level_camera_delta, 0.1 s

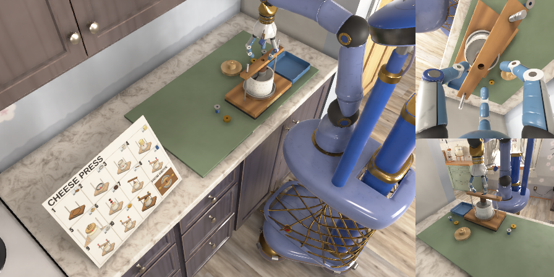R 207 989 1218, -1 100 0, -73 0 68, 64, tips 0 -40 146, 35 20 147, -35 20 146. Base. Camera 1231, -1 78 62, 100 1 0

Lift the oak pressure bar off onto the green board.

R500515500500500500499t500500500i500500500m500500500 B500500500
